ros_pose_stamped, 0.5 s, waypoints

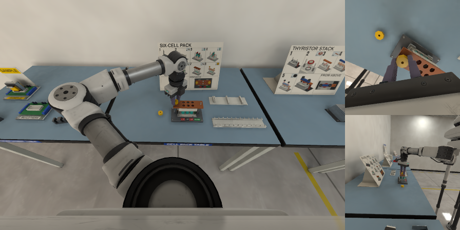R 693 -17 938, 0 0 -100, 70 -72 1, 27. Base. Head 0 53. Camera 244 0 1409, 60 0 -80, 0 -100 0
pose: {position: {x: 0.6927, y: -0.0175, z: 0.9376}, orientation: {x: 0.927, y: 0.375, z: 0.001, w: 0.002}}
gripper: {position: 0.0268}
base: {forward: 0.0000, left: 0.0000, turn_left: 0.000}
head: {pan: 0.000, tilt: 0.926}

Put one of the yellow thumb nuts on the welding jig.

pose: {position: {x: 0.6922, y: -0.0175, z: 0.9356}, orientation: {x: 0.994, y: 0.111, z: 0.000, w: 0.003}}
gripper: {position: 0.0000}
base: {forward: 0.0000, left: 0.0001, turn_left: 0.000}
head: {pan: 0.001, tilt: 0.924}
